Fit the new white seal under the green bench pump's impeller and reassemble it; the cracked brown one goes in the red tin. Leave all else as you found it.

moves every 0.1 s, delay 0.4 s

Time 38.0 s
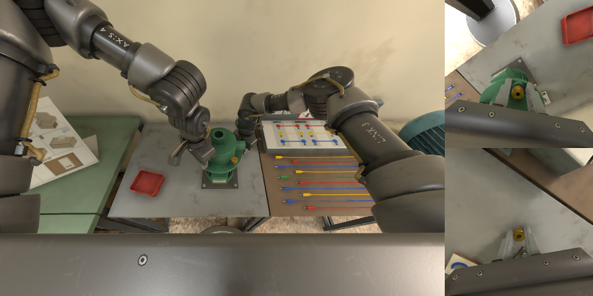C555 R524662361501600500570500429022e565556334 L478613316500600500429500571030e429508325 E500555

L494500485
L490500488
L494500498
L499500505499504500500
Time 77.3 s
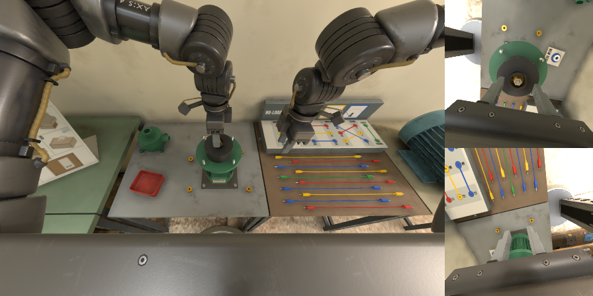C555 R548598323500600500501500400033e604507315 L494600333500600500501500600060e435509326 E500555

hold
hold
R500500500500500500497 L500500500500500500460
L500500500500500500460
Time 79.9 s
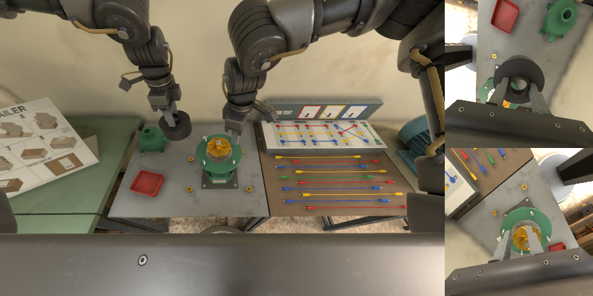C555 R508595330501600500462500408030e568506324 L455589345500600500499500600043e404500316 E500555

R499504500500501501500 L481550506
L481550505
L482550505
R500500500 L485552504
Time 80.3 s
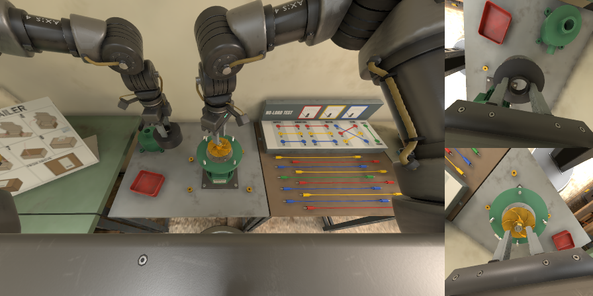C555 R495599332501600500451500413030e553510325 L443609348500600500500500600043e395513319 E500555

L489552503e501534506
L495545501
L499535500
L500524500
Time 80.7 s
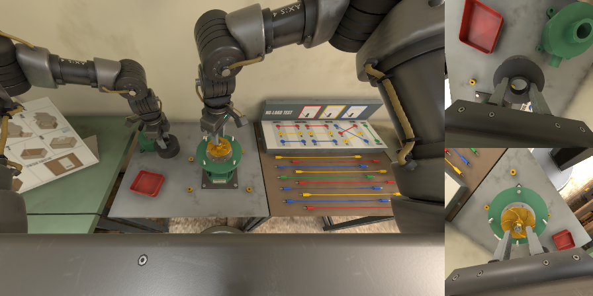C555 R495600332500600500450500413030e553511326 L435631351500600500500500600043e390529322 E500555

L500515499
L500507499e501508500
Le500505500
hold
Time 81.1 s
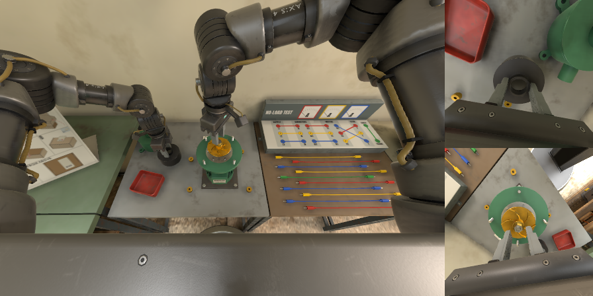C555 R495599332500600500450500413030e553511326 L432650351500600500499500600043e391542324 E500555

hold
R501506501
R501512501
R501514501
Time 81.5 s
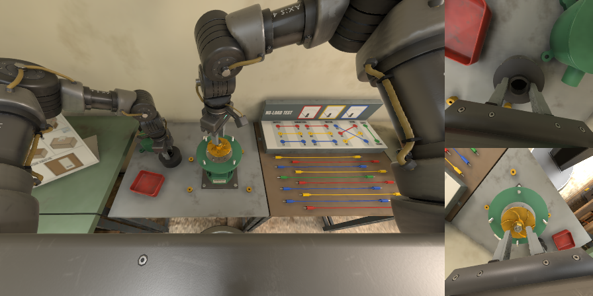C555 R495600332500600500450500413030e553511326 L432653351500600500500500600043e391546324 E500555

R501512500
R500507500500499500500
hold
hold
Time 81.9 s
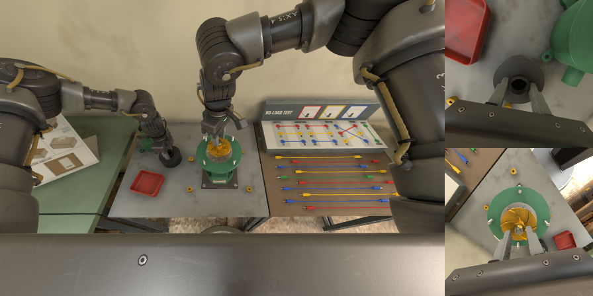C555 R495603333500600500450500413030e553513327 L432653351500600500500500600043e391546324 E500555

hold
R500500500500500500470
hold
hold
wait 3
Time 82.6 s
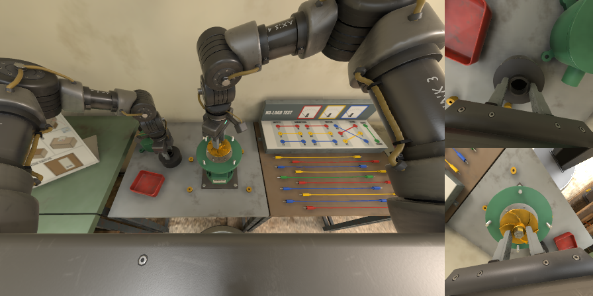C555 R495606333500600500451500413030e553515328 L432653351500600500500500600043e391546324 E500555

R501500500500488500500e498494497
R501500500500466500500
R501500500500450500500
R501500500500445500500
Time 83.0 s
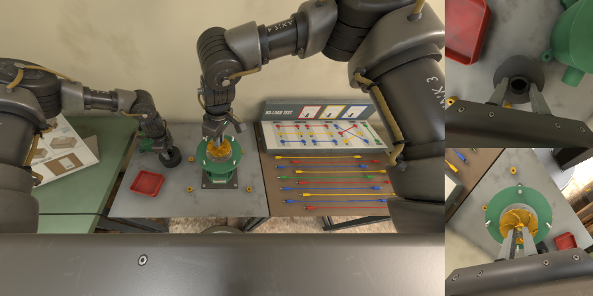C555 R495606333500600500451500413016e553515328 L432653351500600500499500600043e391546324 E500555

R501500501500457500500e496490495
R501500501501479500500
hold
hold
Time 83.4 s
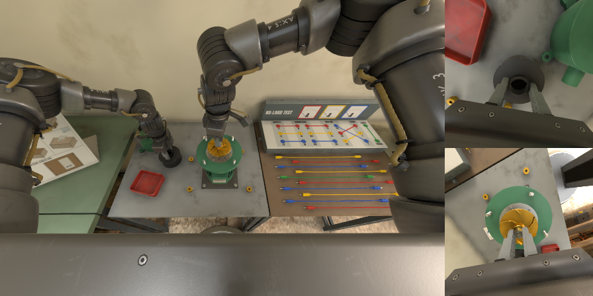C555 R495605333500600500502500400016e552511326 L432652351500600500499500600043e391546324 E500555

R501500501500501500510 L501501501500500500510
R501500501500501500508
hold
L500500500
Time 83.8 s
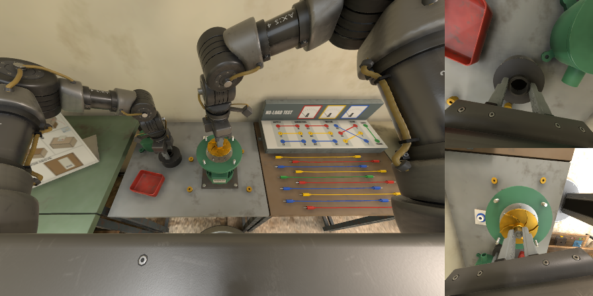C555 R495605333500600500531500405016e551509325 L433652351500600500499500600043e391546324 E500555

R501499499 L500497500
R507499498 L501483499
R510499498 L502468499
R497500495 L503458500
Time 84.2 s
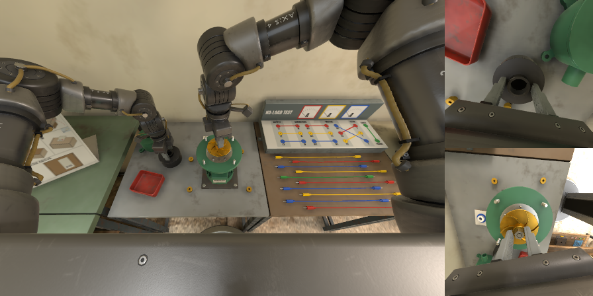C555 R495605333500600500530500405024e551509325 L433653351500600500499500600053e391546324 E500555

R482500493 L502455500
R480500497 L501455499
R489500505 L500455498e499468493
R509500510 L502455498
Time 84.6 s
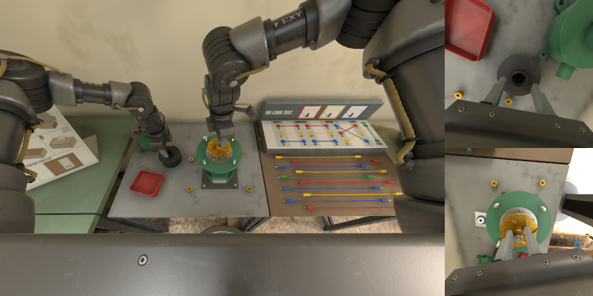C555 R497605332500600500529500404024e552509325 L433641351500600500500500600053e389539323 E500555

R524500509 L504454500
R523500504501500500500 L505454500
R510500496 L504456501
R489500489 L501461500
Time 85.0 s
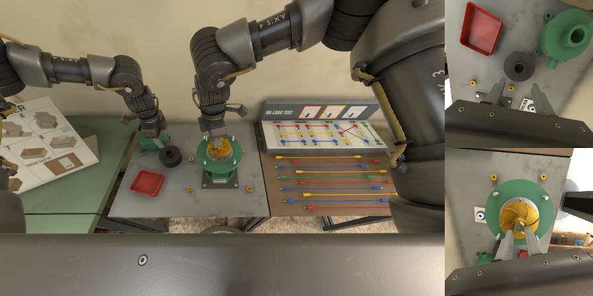C555 R492605333500600500530500405024e549510325 L434624351501600501499499600053e389529321 E500555

R476499489 L499467499e504479493
R479500497 L499481498e503486495
R492500506 L500493499
R511500511
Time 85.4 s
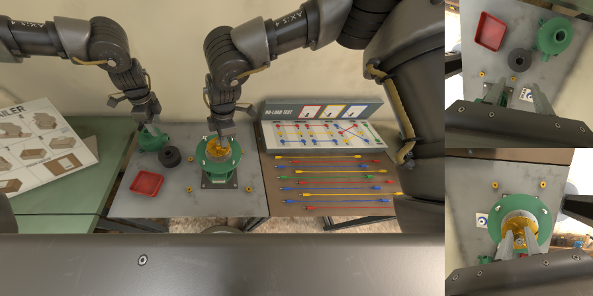C555 R497605332500600501530500405025e552509325 L435602350500600500499500600053e387514315 E500555

R523500511
R521500504e518496501
R509500495e507495499
R490500489e491498498
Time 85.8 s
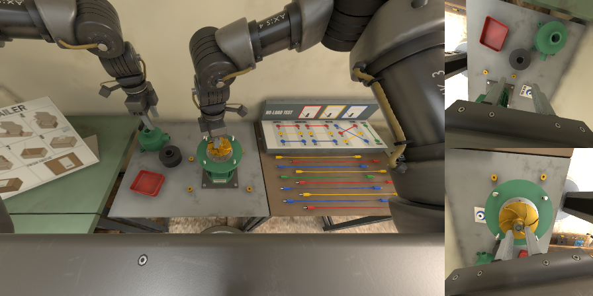C555 R494605333500600500530500405025e550510326 L435597351500600500500500600053e389511314 E500555

R477499490e479501497
R479499497e481502498
R491500505e492500499
R511500511e509500502
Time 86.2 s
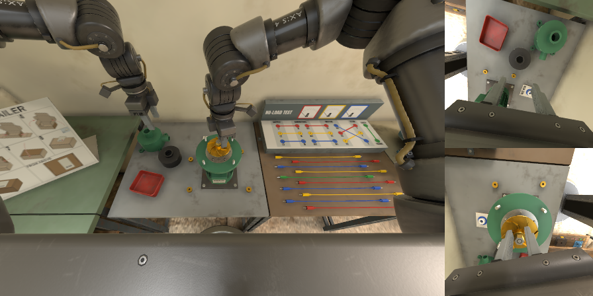C555 R498605332500600500530500405024e553509325 L435598350500600500500500600053e388511314 E500555

R523500510e521499503
R522500504
R510500496
R490500489
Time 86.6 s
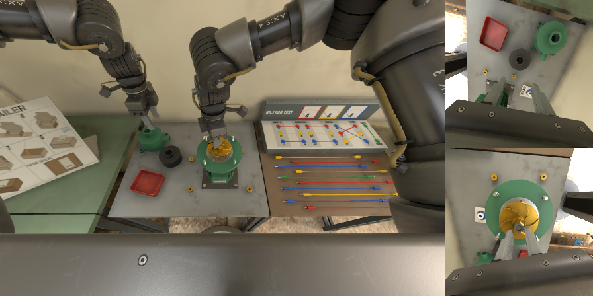C555 R492605333500600500530500405024e548509325 L435598351500600500499500600053e389511314 E500555

R476499490
R478499497
R492499506
R511500511
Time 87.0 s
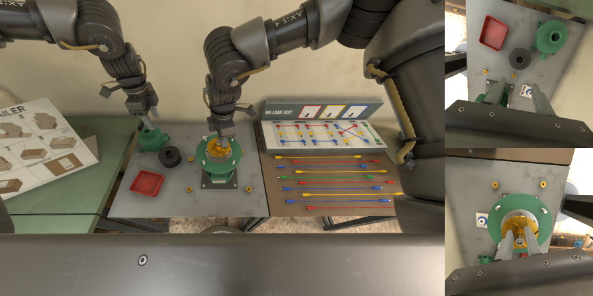C555 R498605332500600500530500405024e553509325 L435598350500600500499500600053e388511314 E500555

R524500510
R522500504
R509500495
R489500489
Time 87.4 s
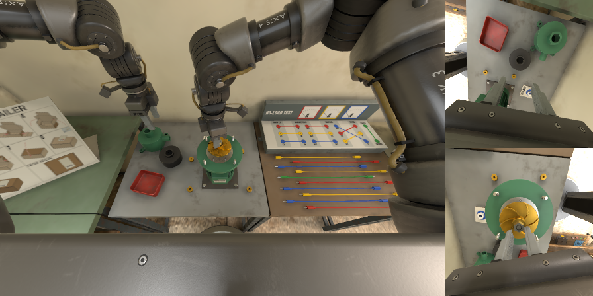C555 R494605333500600500530500405025e550510325 L435598351500600500499500600053e389511315 E500555

R476499490
R479500497
R493500507e492499498
R511500511e508497500
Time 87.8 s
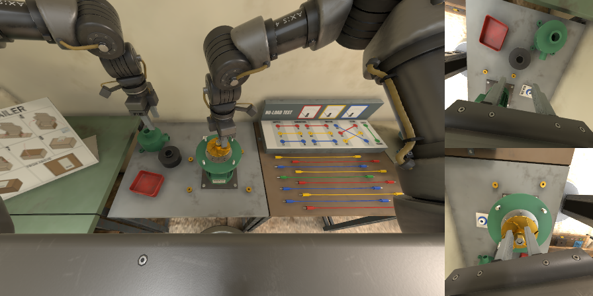C555 R498605332500600500530500405024e554509325 L435598350500600500499500600053e388511314 E500555

R523500510e520498502
R522499504e519498501
R510500495e509498500
R490500490e491499499
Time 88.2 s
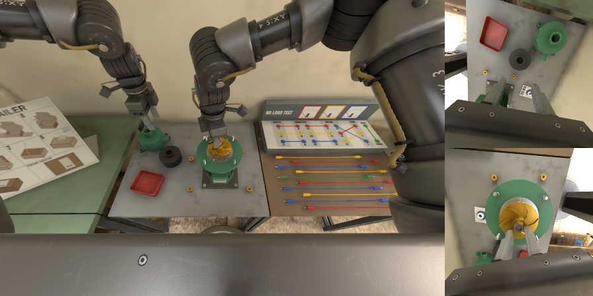C555 R492605333500600500530500405025e548510325 L435598351500600500499500600053e389511314 E500555

R477499490e479501498
R478499497e481502498
R491500505e492501499
R511500511
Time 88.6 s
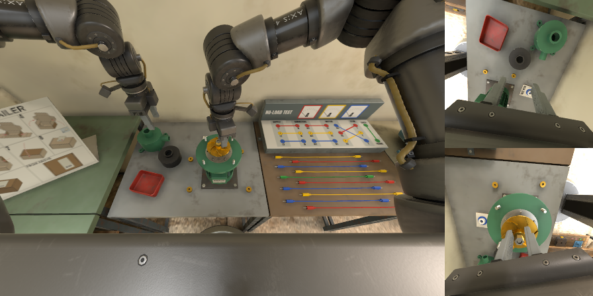C555 R498605332500600500530500405024e554509325 L435597350500600500499500600053e388511314 E500555

R524500510
R522500504
R509500496
R489500490
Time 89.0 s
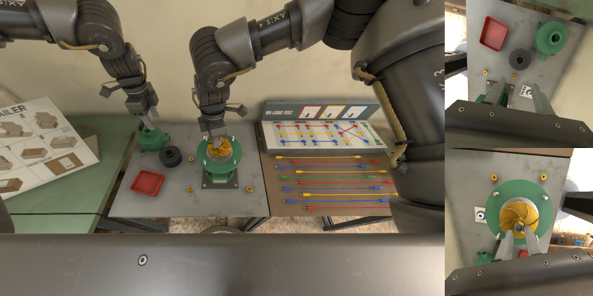C555 R492605333500600500530500405025e548509325 L435598351500600500499500600053e389511315 E500555

R477499489
R480499497
R492500506
R511500511
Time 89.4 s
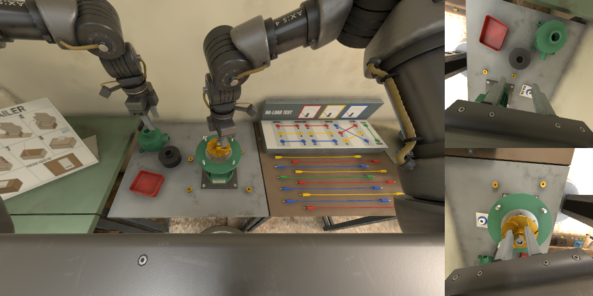C555 R497605332500600500530500405024e552509325 L435598350500600500499500600053e388511314 E500555

R524500510
R522500504
R509500495
R489500489e490497497
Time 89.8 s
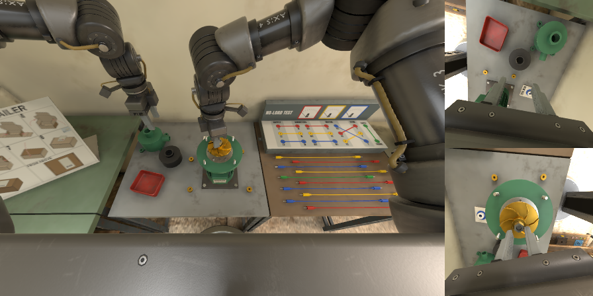C555 R492605333500600500530500405025e548510325 L435598351500600500499500600053e389511314 E500555

R477499490
R479499496
R492499507
R511500512
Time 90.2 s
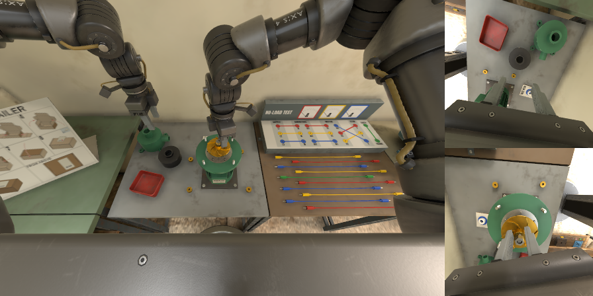C555 R497605332500600501530501404024e552509325 L435598350500600500499500600053e388511314 E500555

R524501510
R523501504
R510500496
R489500490
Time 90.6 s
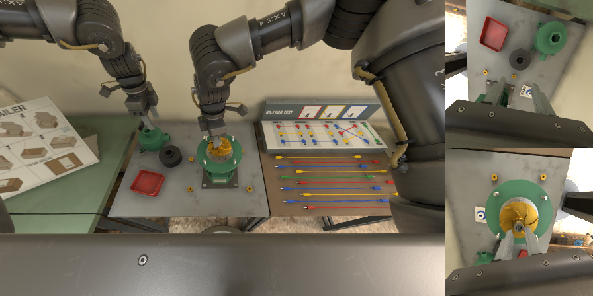C555 R492604333500600500530500405025e548509325 L435597351500600500499500600053e389511315 E500555

R476499490
R480499497
R492500506
R511500511e508499501
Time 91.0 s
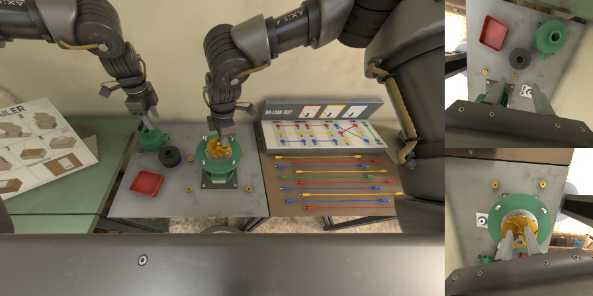C555 R497604332500600500530500405024e552509325 L435597350500600500499500600053e388511314 E500555

R523500510e519496501
R520500507
R507500501
R500500497
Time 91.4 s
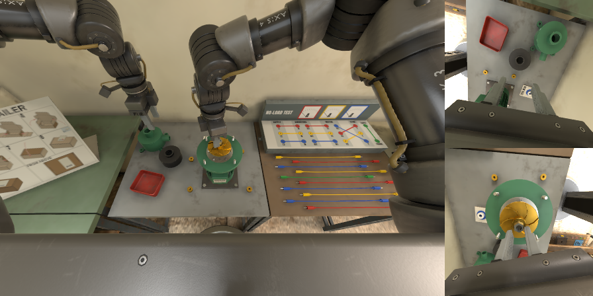C555 R492604333500600500530500405025e549510325 L435597351500600500499500600053e389511314 E500555

hold
hold
hold
hold
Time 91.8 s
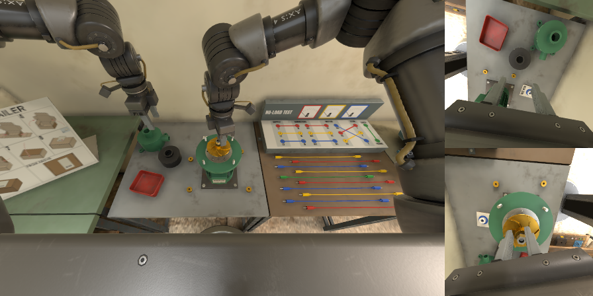C555 R498604333500600500530500405024e553508325 L435598350500600500499500600053e388511314 E500555

hold
R502500497
R502500495
R491500493
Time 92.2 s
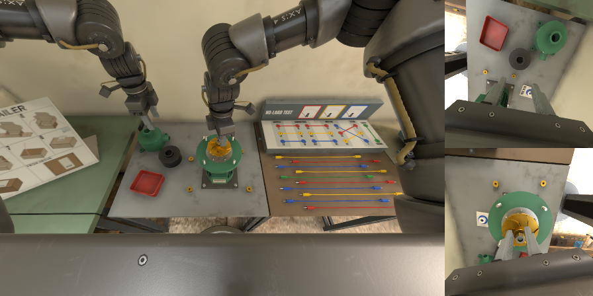C555 R498604334500600500530500405024e553508325 L435597351500600500499500600053e388511314 E500555

R479500492
R479500497
R491499506
R510499510
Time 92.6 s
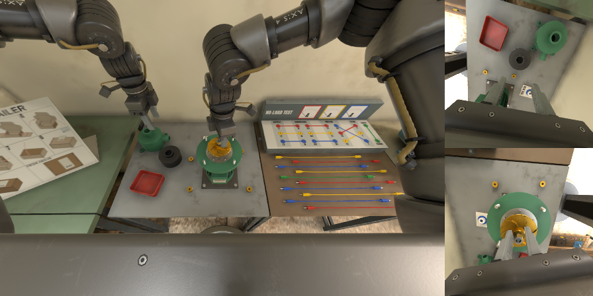C555 R497604332500600501530501405025e552508325 L435597351500600500499500600053e388511314 E500555

R524500510
R523500504
R509501495
R489500490e490497498
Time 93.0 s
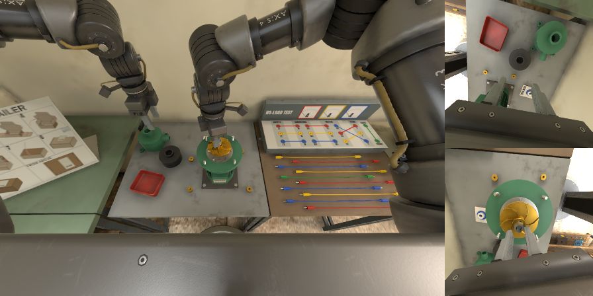C555 R492604333500600500530500405025e549509325 L435597351500600500499500600053e389511315 E500555

R476499490e478498496
R480499498
R493500506
R512500512
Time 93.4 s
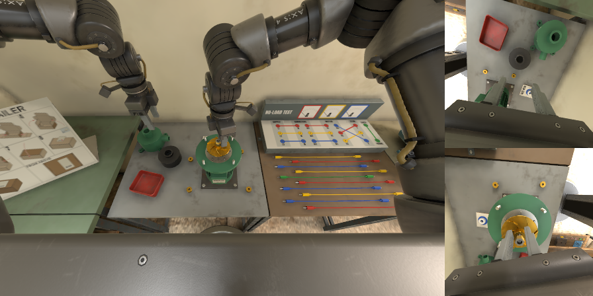C555 R498604332500600500530500405024e554509325 L435597350500600500500500600053e388511314 E500555

R524501510
R518500505
R504500498
R494499495
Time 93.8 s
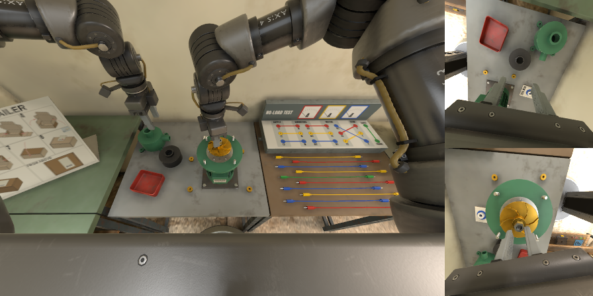C555 R492604333500600500530500405024e548509325 L435597351500600500499500600053e389511314 E500555

R490498495
R493498497
hold
hold
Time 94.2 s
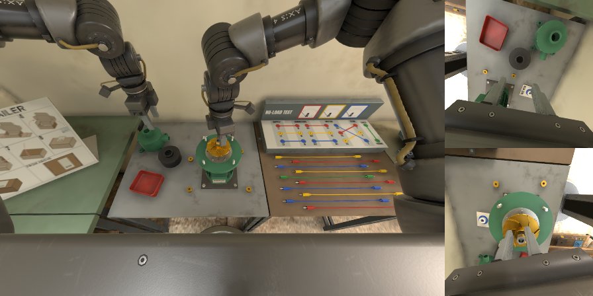C555 R497604333500600500530500405024e553508325 L435597350500600500499500600053e388511314 E500555

hold
R500500500500500500476
hold
hold
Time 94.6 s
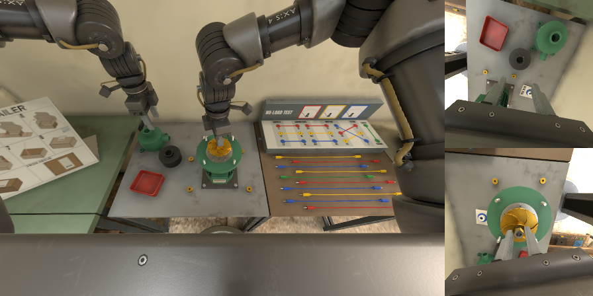C555 R495604333500600500530500405024e551508325 L435597351500600500499500600053e389511314 E500555

hold
R500500500500496500500
R500500500500477500500
R500500500500457500500e496490495
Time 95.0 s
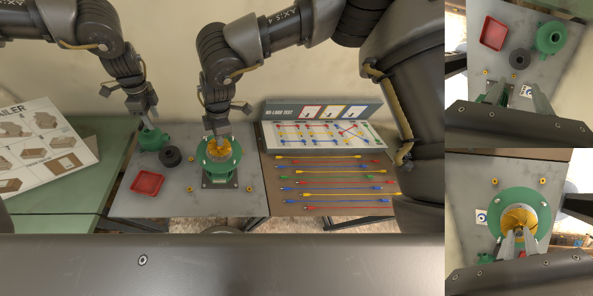C555 R495604333500600500530500405019e551508325 L435597351500600500499500600053e389511314 E500555

R500500500500447500500
R500500500500449500500
R501498500500468500500
R500496500500489500500
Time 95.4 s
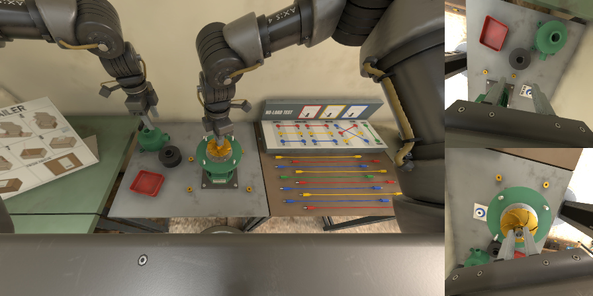C555 R495604333500600500551500414018e551508324 L435597351500600500499500600053e389511314 E500555

R500497500500498500500
hold
hold
R500492500 L500500500500500500489
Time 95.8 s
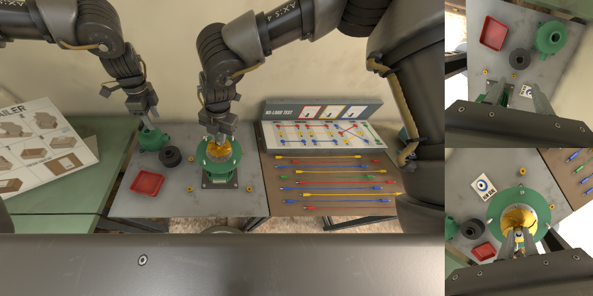C555 R495603333500600500590500456018e549504322 L435598351500600500499500600053e389511314 E500555

R502483501500501500500 L503500499
R510475504500504500500e512482491 L516499495e511495504
R521473509500508500500 L531498490e523487506
R534481514500513500500 L543496487e530487508
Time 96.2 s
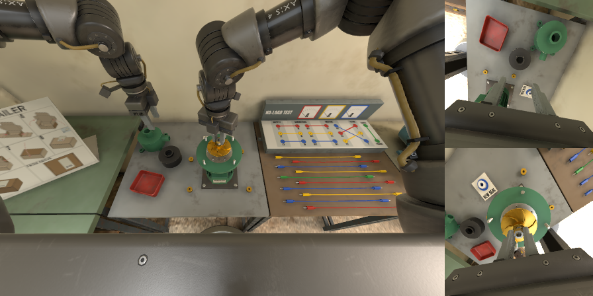C555 R495603333500600500590500457018e549504322 L435598351500600500499500600053e389511314 E500555

R544493518500517500500 L550496486e534492511
R546500520500519500500 L552497486e536495512
R544503520500519500500 L551498485e538496511
R538508517500518500500 L549497484e539497510
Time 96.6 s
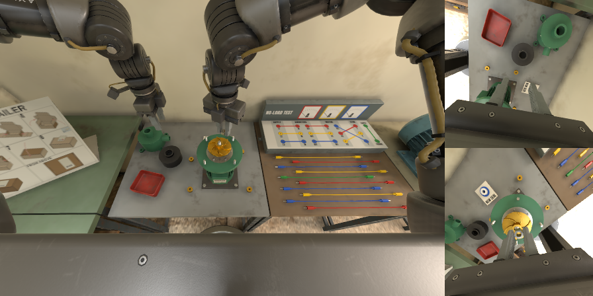C555 R501592336500600500586500450018e555497319 L444597348500600500499500600042e394508316 E500555

R533513514500518500500 L549496484e541497508
R527519511500518499500 L549497485e542497506
R522526510500519499500 L549499485
R514534507500519500500 L545508486
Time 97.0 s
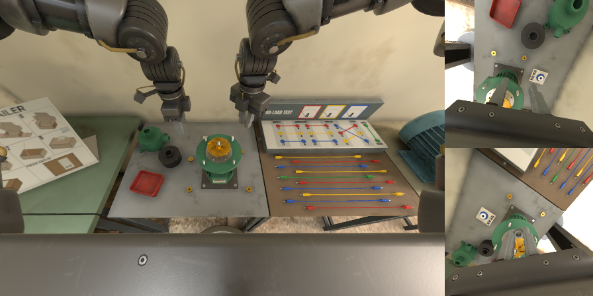C555 R520592344500600500569500428018e571497319 L465596341500600500499500600042e409505320 E500555

R509540504501518500500 L538517489
R504545502501518500500 L523524493
R501547501500518500500e498534513 L508526497
R499548500500518500500e496535512 L500521500
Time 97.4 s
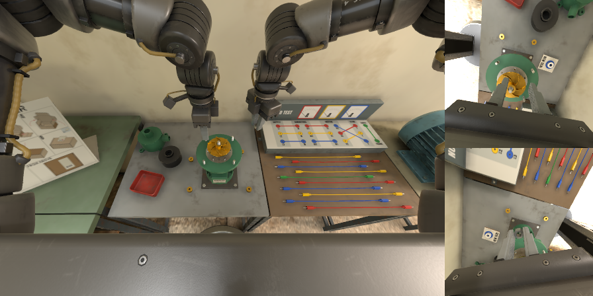C555 R531604349500600499543499410018e581507323 L489596334500600500499500600042e431505324 E500555

R498549500500517500500e496536511 L498515500
R499551499500511500500 L499508500
R500552499501505500500
R501553500
